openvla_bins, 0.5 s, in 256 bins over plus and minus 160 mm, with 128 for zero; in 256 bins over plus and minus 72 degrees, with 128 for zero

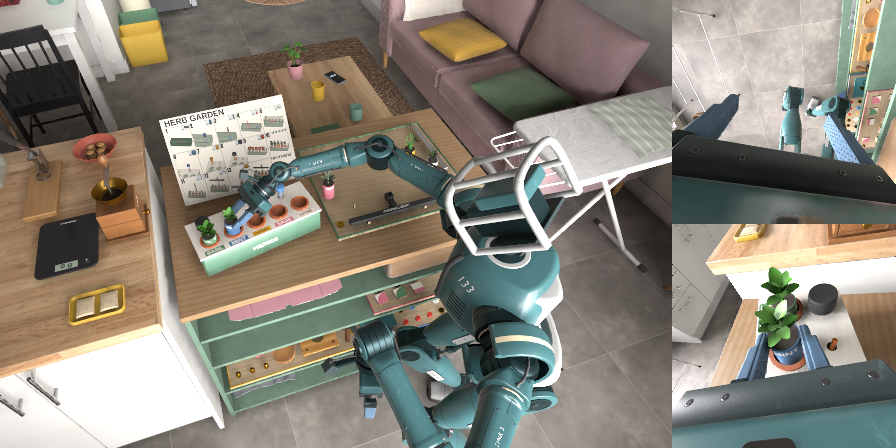R -312 -9 1404, -70 71 8, -56 -62 56, 39. L 72 354 1018, 2 67 75, 3 -75 66, 110. Base. Camera 1174, -2 -67 -75

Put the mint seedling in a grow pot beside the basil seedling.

128 137 139 128 128 128 84 128 128 128 128 128 128 255 128 128 128
